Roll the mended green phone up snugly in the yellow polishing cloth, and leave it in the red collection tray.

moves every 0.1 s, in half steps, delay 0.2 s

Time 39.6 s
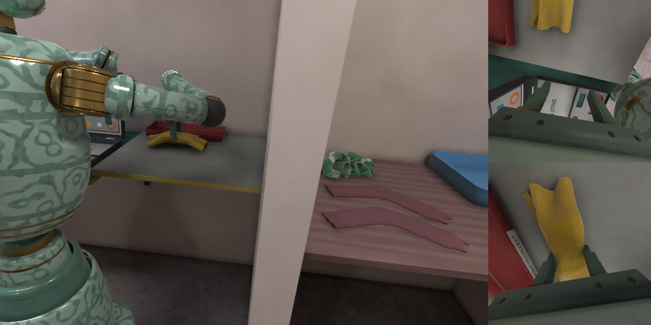C525 R439595513500600503489503401048e479551451 L384579502500600500490500401070e315532527

R508478591514498498500
R508488589512498499500
R507498587
R509510585
R505522573
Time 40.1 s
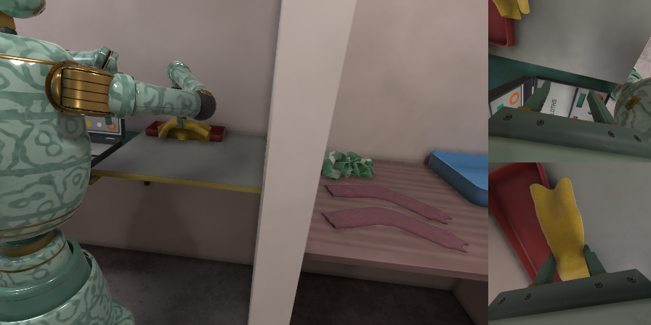C525 R441589535501599513492513401048e470549462 L384579502500600500490500401070e315532527

R505530563
R503536551
R504538545
R504536536
R503532526
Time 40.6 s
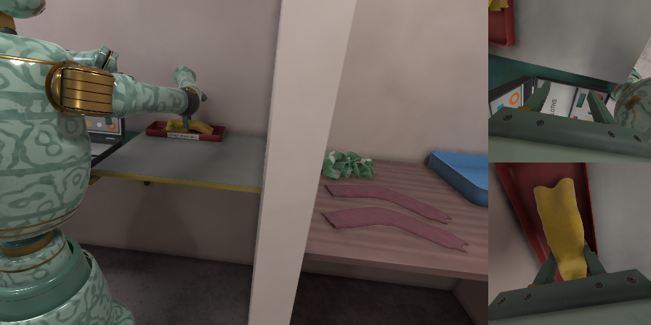C525 R442596552501599513492513401048e456549473 L384579502500600500490500401070e315532527

R502526516
R502522506
R499514498
R499508496502500499518
R500508494
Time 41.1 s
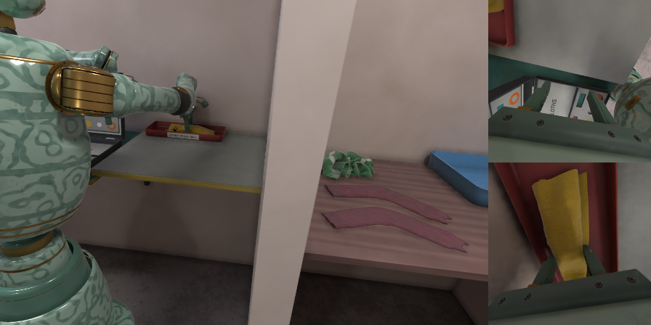C525 R443603557501599514492514401048e448550478 L384579502500600500489500401070e315532527

hold
hold
hold
hold
R500498500
hold
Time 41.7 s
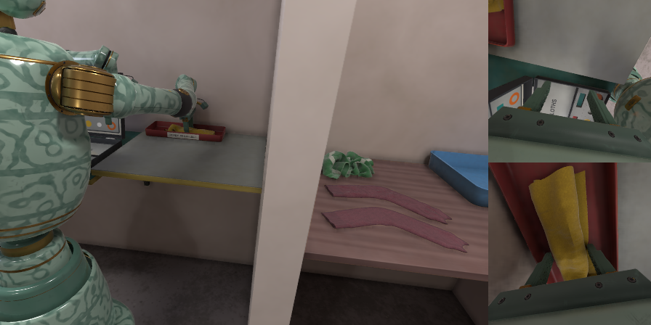C525 R443604557502599514492514401066e449552477 L384579502500600500490500401070e315532527

R498490501
R499480498
R499464498
R501452496
R500444485498502501500
R502440470496502501505
R507438448492502502500
